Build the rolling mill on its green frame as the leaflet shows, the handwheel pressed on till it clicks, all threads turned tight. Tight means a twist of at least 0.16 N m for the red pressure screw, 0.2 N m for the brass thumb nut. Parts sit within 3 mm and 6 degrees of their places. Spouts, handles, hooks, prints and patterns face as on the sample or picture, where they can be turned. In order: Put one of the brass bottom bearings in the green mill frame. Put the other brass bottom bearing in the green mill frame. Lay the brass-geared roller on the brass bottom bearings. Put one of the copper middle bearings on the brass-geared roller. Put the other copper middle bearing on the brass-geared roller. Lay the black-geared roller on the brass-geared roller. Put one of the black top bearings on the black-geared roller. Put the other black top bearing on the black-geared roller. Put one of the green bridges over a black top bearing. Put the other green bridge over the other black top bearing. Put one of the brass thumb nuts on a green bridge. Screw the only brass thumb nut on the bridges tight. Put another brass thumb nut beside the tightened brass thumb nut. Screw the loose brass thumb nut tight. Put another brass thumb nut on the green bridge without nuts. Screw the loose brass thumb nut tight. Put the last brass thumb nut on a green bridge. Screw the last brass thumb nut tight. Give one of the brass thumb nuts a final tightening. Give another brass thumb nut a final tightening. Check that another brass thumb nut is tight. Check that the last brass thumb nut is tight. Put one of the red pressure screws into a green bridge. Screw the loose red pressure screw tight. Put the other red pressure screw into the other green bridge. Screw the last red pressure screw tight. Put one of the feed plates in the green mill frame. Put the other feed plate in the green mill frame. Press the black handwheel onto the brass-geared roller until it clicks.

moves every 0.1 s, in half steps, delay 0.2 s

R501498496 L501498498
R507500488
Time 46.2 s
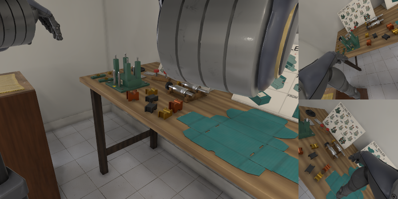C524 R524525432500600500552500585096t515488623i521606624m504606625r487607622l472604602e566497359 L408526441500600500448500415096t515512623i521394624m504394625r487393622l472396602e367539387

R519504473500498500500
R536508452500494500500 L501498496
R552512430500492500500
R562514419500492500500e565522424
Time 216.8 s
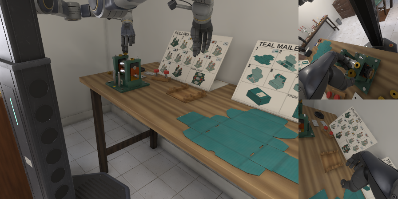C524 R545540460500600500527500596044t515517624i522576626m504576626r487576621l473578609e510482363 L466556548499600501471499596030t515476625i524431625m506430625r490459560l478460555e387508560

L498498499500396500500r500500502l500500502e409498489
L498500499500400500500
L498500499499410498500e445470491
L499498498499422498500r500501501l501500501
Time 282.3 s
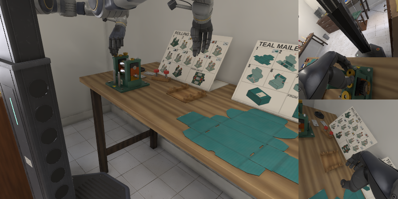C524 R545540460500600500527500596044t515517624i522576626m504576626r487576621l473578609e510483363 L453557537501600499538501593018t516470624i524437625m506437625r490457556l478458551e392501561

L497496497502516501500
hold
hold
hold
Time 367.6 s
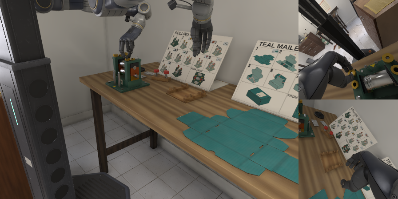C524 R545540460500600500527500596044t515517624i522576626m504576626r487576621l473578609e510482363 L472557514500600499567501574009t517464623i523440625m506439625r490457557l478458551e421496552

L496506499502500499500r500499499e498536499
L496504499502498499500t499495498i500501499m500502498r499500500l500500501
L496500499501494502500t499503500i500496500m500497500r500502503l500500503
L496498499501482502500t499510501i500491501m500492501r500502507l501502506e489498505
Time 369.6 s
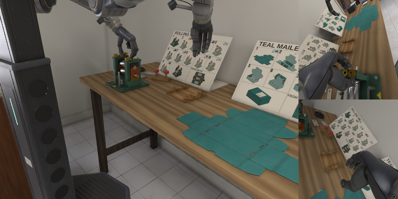C524 R545540460500600500527500596044t515517624i522576626m504576626r487576621l473578609e510482363 L471556515500600500403500523031t515476624i523430625m507430626r490460566l479461559e385473559

L500498500499436498500
L501498502499424498500e557538502
L500498500500406500500
L499498498500396500500e615532480
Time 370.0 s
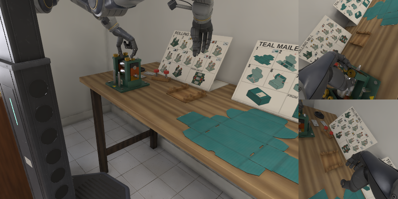C524 R545540460500600500527500596044t515517624i522576626m504576626r487576621l473578609e510482363 L471556515500600499403500476031t515476624i523430625m507430626r490460566l479461559e393481560

L499500498502394499500
L498500499502394501500e612530463
L496500499501396502500e600498451
L496506499501416502500e578474452
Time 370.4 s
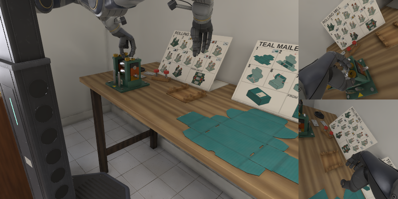C524 R545540460500600500527500596044t515517624i522576626m504576626r487576621l473578609e510482363 L472556515501600500447500415031t515476624i523430625m507430626r490460566l479461559e417488554

L498510499501442502500e550472464
L498508499500470500500e525484480
L496504499500490500500e508494493
hold
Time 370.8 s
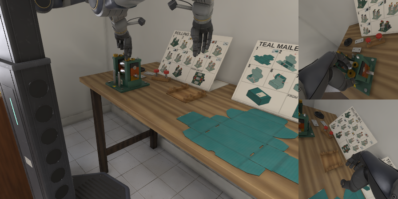C524 R545540460500600500527500596044t515517624i522576626m504576626r487576621l473578609e510482363 L472557515500600500499500400031t515476624i523430625m507430626r490460566l479461559e428483546

hold
Lt500499500m500502499
Lt500496500i500504500m500506499
Lt500496500m500505500
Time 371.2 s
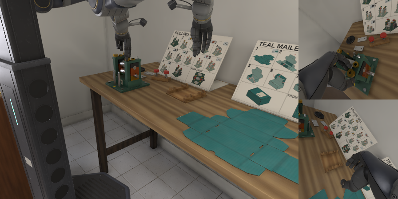C524 R545540460500600500527500596044t515517624i522576626m504576626r487576621l473578609e510482363 L471558515500600500501500400031t515476624i523430625m507430626r490460566l479461559e428483546

Lt500496500i500504500m500504500
Lt500496500i500504500m500504500
Lm499500500
Lt500501500i500504500m500499500
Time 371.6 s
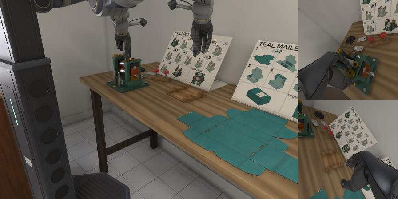C524 R545540460500600500527500596044t515517624i522576626m504576626r487576621l473578609e510482363 L472558515500600500501500400021t515471624i523435625m507436625r490460566l479461559e428483546

Lt500497499i500501500m500502499
Lt501491498i500503499m500505499r500499498l500499498
Lt501492498r500500497l501500497
Lt501492498i499504499m500505499r500500497l501500497
Lm500505498r500500497l501500498e499512502
Lt500491498i499505499m500506498r500500497l500500498e496532507
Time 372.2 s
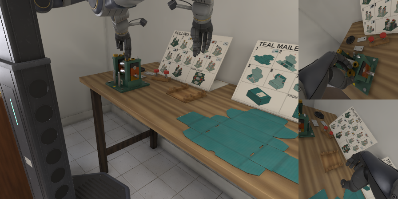C524 R545540460500600500527500596044t515517624i522576626m504576626r487576621l473578609e510482363 L472558515500600500500500400019t515470624i524436625m506436626r490460563l479461557e428483546

Lr500500497l500500498e493540511
Lt501490498r500500497l500500498e494534508
L498500499500504500500t501489497r500499497l500499498
L498500499500514500500t501488497m500506498l500499498
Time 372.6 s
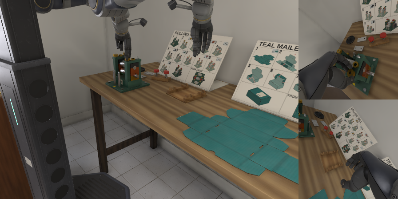C524 R545540460500600500527500596044t515517624i522576626m504576626r487576621l473578609e510482363 L472558515500600500500500400018t515470624i523436625m506437625r490460560l479461554e427490548

L498500501500526500500i499506498r500499498l500499498
L498500501500546500500m499507497
L498500501500574500500r499499499l500499499e448470528
L498500501500594500500t501487496e423460535
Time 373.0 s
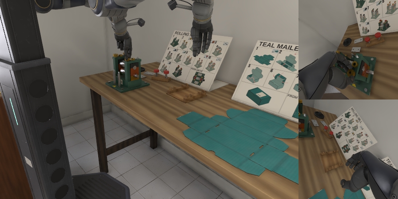C524 R545540460500600500527500596044t515517624i522576626m504576626r487576621l473578609e510482363 L472558515500600500480500402018t515470624i523437625m506437625r490459557l478459552e424489550

L498500501499600498500r500499499
L498500499498602499500r500498499e387468534
L498500499500602500500t500486496
L498500499499594498500e409462508
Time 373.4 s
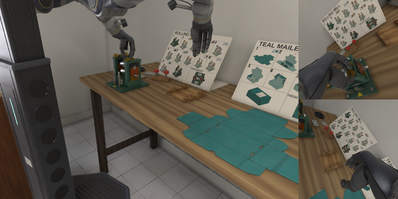C524 R545540460500600500527500596044t515517624i522576626m504576626r487576621l473578609e510482363 L472558515499600500419499441018t516470624i523437625m505437625r490458556l478459551e404481558

L498500499499576498500
L498500499498564501500
L498500499498558501500e480460489
L498500499499552498500e488478493
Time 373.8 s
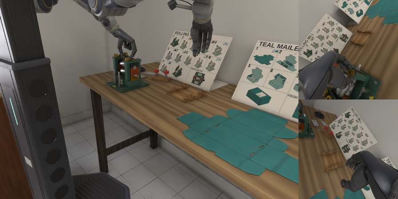C524 R545540460500600500527500596044t515517624i522576626m504576626r487576621l473578609e510482363 L471558515499600500400499498017t516469624i523436625m505437625r490457556l478458551e390472558

L498500499499548498500e486504502
L500500500499546498500
L500500500499546498500t499488496
L499500498500552500500
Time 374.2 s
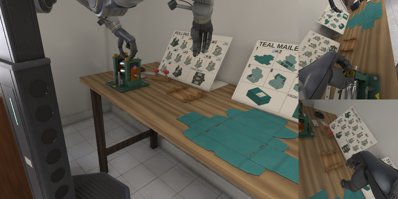C524 R545540460500600500527500596044t515517624i522576626m504576626r487576621l473578609e510482363 L471558515500600500406500534017t516470624i523437625m505437625r490457556l478458551e386471558

L499500498500564500500
L498500499500574500500e509588510
L498500499500586500500e539568505
L499500498500596500500
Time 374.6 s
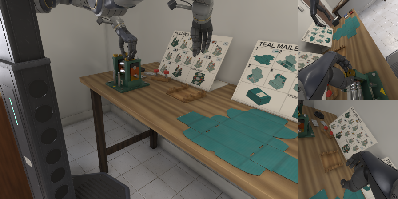C524 R545540460500600500527500596044t515517624i522576626m504576626r487576621l473578609e510482363 L471558515500600500431500572017t516470624i523437625m505438625r490457556l478458551e385490561

L499500498500602500500e583538490
L497502497500604500500t497492498i500504499m501503499e593520483
L495504497500604500500t495496499i500503499m501501499r500501502l501500501e603504476
L496506499501604502500t500499500m501501500r500501503l501501502
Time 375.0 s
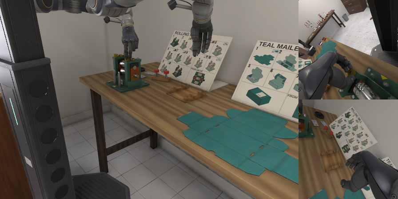C524 R545540460500600500527500596044t515517624i522576626m504576626r487576621l473578609e510481363 L472557515501600499498501600010t516465622i523439624m505440624r490457556l478458551e401498559

L498506499502592501500t499497500m500503499e588498466
L498508499502574499500t499496499i500501500
L498508499500548500500t497495499m500504499
L496508499501520502500t496494499i500502500r500500499
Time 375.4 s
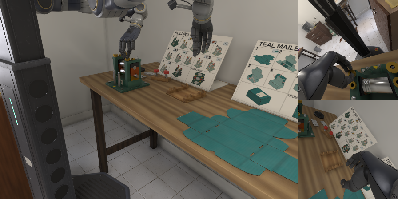C524 R545540460500600500527500596044t515517624i522576626m504576626r487576621l473578609e510482363 L472557515501600499560500580010t521464623i523439624m506439625r490458559l479459553e418496553

Lt495493498m500505498l500499499
Lt495492498i499503499r500499498
hold
L496508499t495495498i500500499m500503498r499500500
Lt494503500i500495500m500497499r500500503l500500502
Lt493510501i501491501m501492500r500501505l500501504
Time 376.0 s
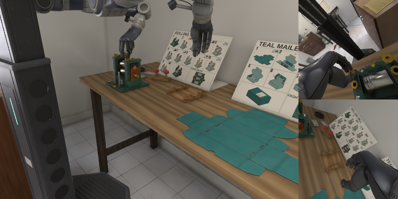C524 R545540460500600500527500596044t515517624i522576626m504576626r487576621l473578609e510482363 L472557515500600499566500575009t522464623i523441624m506439625r490457557l478459552e420497552

Lt493512502i501491502m501491501r500502507l501502506
Lt493514502
Lt492514503m500498501r500502503l501501503
Lt493513502r500500502
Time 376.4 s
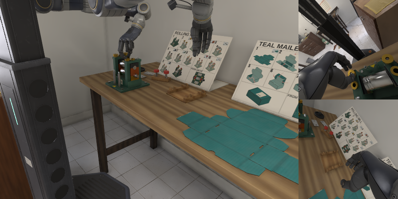C524 R545540460500600500527500596044t515517624i522576626m504576626r487576621l473578609e510482363 L471557514500600499567501575021t520467622i524432625m507431625r490459564l479460557e420497552

Lt499502500r500500501l500500501
L496496501502492499500
L496488501502480499500t501500500e486490508
L496476501500464500500t502498500e473486514
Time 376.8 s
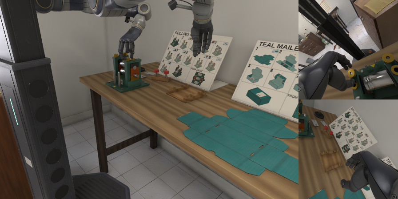C524 R545540460500600500527500596044t515517624i522576626m504576626r487576621l473578609e510482363 L472557514500600499566501575033t513478624i524431625m506430626r490460566l479461559e420497552

L496468501500452500500e460486520
L496470499500454500500t501498500
L496476499500464500500
L498484499500478500500
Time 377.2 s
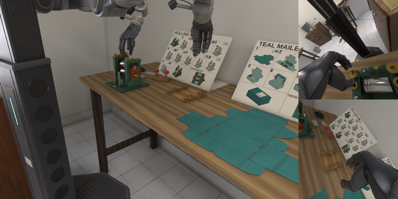C524 R545540460500600500527500596044t515517624i522576626m504576626r487576621l473578609e510482363 L472553515500600500546500589032t515477624i524431625m506430626r490460566l479461560e414494555

hold
hold
hold
hold
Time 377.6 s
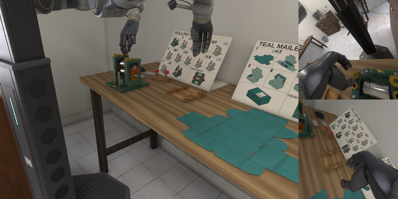C524 R545540460500600500527500596044t515517624i522576626m504576626r487576621l473578609e510482363 L472550515500600500529500596031t515476624i524431625m506430626r490460566l479461560e410494557

hold
L496500501
hold
L496500499
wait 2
L494498516500484500500t500502500i500498500m500498500
L491498532500466500500e456498515
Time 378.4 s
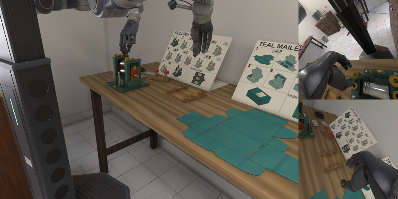C524 R545540460500600500527500596044t515517624i522576626m504576626r487576621l473578609e510482363 L471550515500600500529500596031t515476624i524431625m506430626r490460566l479461560e410494557

L485496548499448498500i500498500e432496518
L482496560499438498500e420498518
L481496564500434500500e418496512
L483494563500432500500e421494507
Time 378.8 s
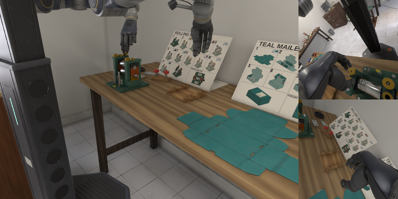C524 R545540460500600500527500596044t515517624i522576626m504576626r487576621l473578609e510482363 L470549521500600500506500600034t515478624i524429625m506428626r490460566l479461560e401493560

L485494561500432500500e423492502
L483496563500432500500e424490497
L483496563502432499500e431482493
L483496563502434499500e435480490
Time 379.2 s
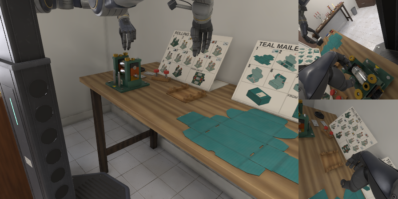C524 R545540460500600500527500596044t515517624i522576626m504576626r487576621l473578609e510482363 L467549537500600499450501587035t515478624i524428625m506428626r490460566l479461560e378491561

L483496561500434500500e442478488
L483500563500432500500e448472486
L483508563500432500500e458466485
L483518563502434499500e469466486
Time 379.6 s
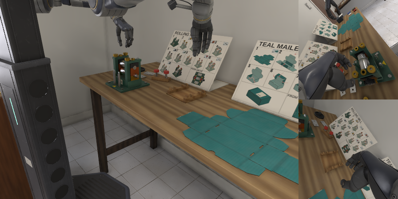C524 R545540460500600500527500596044t515517624i522576626m504576626r487576621l473578609e510482363 L464548551500600499414500551035t515478624i524428625m506428626r490460566l479461560e365486559

L485536561502434499500e485468490
L487556556500438500500e501472496
L489578541500454500500e516490504
L493592525502472499500e528512510
